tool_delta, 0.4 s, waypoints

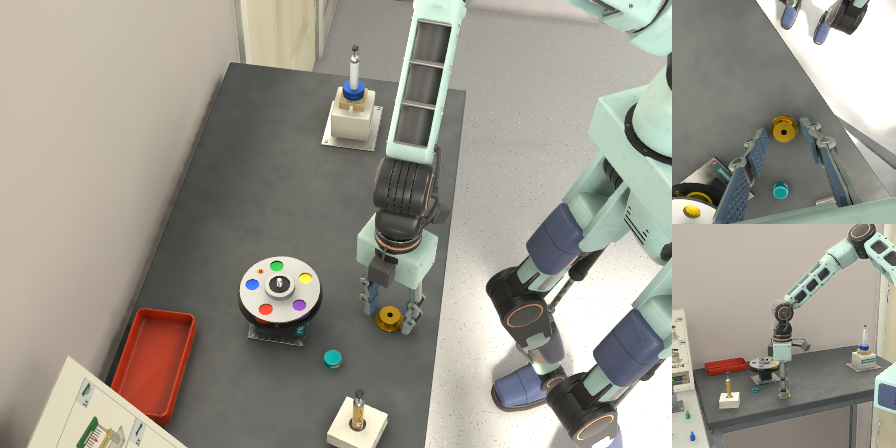R 89 1077 720, 0 100 0, 85 0 -53, 52. Camera 1105, 1 77 64, 100 -1 0

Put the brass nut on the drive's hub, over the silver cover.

R500500500500500500474
